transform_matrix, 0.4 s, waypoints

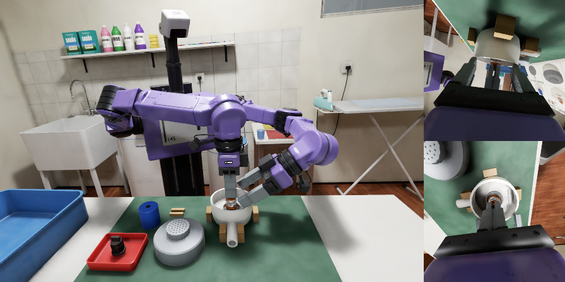R 558 26 956, 0 0 -100, -92 39 0, 5. L 568 58 954, -33 -75 -57, 92 -40 -1, 75. Base. Camera 1030 -159 1281, -90 28 -33, 32 95 -7
right matrix: -0.394 -0.919 0.003 0.558 -0.919 0.394 -0.002 0.026 0.001 -0.004 -1.000 0.956; gripper: 0.005
left matrix: 0.223 0.916 -0.334 0.568 0.520 -0.402 -0.754 0.058 -0.824 -0.006 -0.566 0.954; gripper: 0.075
base: 0.000 0.000 0.000

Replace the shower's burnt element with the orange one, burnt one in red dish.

right matrix: -0.394 -0.919 0.001 0.559 -0.919 0.394 -0.003 0.026 0.002 -0.002 -1.000 0.957; gripper: 0.024
left matrix: 0.229 0.916 -0.330 0.570 0.524 -0.402 -0.751 0.058 -0.820 -0.001 -0.572 0.950
